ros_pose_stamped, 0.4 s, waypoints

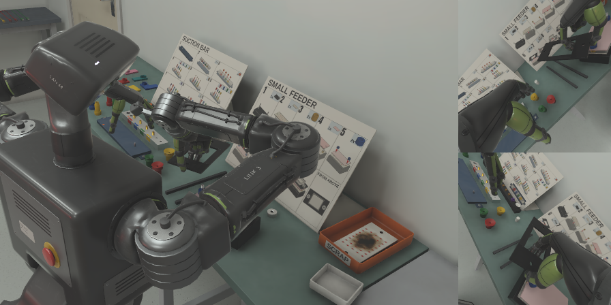R 389 106 945, 3 1 -100, 96 28 3, 36, tips 15 21 124, 24 72 125, 6 72 126, -10 43 56, -22 41 51. L 380 329 967, 0 0 -100, -90 43 0, 96, tips 15 9 124, 21 -103 125, 4 -102 125, -12 -103 122, -28 -102 104. Base. Camera -315 -624 1563, 66 56 -50, 67 -74 5
right_pose: {position: {x: 0.3885, y: 0.1060, z: 0.9449}, orientation: {x: 0.601, y: 0.799, z: 0.011, w: 0.010}}
right_gripper: {position: 0.0363}
right_thumb: {thumb_x: 0.0151, thumb_y: 0.0208, thumb_z: 0.1241}
right_index: {index_x: 0.0239, index_y: 0.0722, index_z: 0.1251}
right_middle: {middle_x: 0.0061, middle_y: 0.0721, middle_z: 0.1256}
right_ring: {ring_x: -0.0099, ring_y: 0.0428, ring_z: 0.0560}
right_little: {little_x: -0.0217, little_y: 0.0414, little_z: 0.0509}
left_pose: {position: {x: 0.3799, y: 0.3289, z: 0.9666}, orientation: {x: -0.535, y: 0.845, z: 0.001, w: 0.001}}
left_gripper: {position: 0.0960}
left_thumb: {thumb_x: 0.0150, thumb_y: 0.0085, thumb_z: 0.1241}
left_index: {index_x: 0.0207, index_y: -0.1026, index_z: 0.1252}
left_middle: {middle_x: 0.0040, middle_y: -0.1025, middle_z: 0.1249}
left_ring: {ring_x: -0.0122, ring_y: -0.1029, ring_z: 0.1215}
left_little: {little_x: -0.0280, little_y: -0.1018, little_z: 0.1037}
base: {forward: 0.0000, left: 0.0000, turn_left: 0.000}

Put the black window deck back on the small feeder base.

right_pose: {position: {x: 0.3932, y: 0.0257, z: 0.9457}, orientation: {x: 0.282, y: 0.959, z: 0.013, w: 0.003}}
right_gripper: {position: 0.0218}
right_thumb: {thumb_x: 0.0169, thumb_y: 0.0450, thumb_z: 0.1174}
right_index: {index_x: 0.0225, index_y: 0.0599, index_z: 0.1222}
right_middle: {middle_x: 0.0058, middle_y: 0.0588, middle_z: 0.1209}
right_ring: {ring_x: -0.0100, ring_y: 0.0431, ring_z: 0.0559}
right_little: {little_x: -0.0211, little_y: 0.0410, little_z: 0.0517}
left_pose: {position: {x: 0.3801, y: 0.3288, z: 0.9663}, orientation: {x: -0.535, y: 0.845, z: 0.002, w: 0.000}}
left_gripper: {position: 0.0959}
left_thumb: {thumb_x: 0.0150, thumb_y: 0.0087, thumb_z: 0.1244}
left_ring: {ring_x: -0.0121, ring_y: -0.1027, ring_z: 0.1216}
left_little: {little_x: -0.0281, little_y: -0.1025, little_z: 0.1036}
base: {forward: 0.0001, left: 0.0001, turn_left: 0.000}
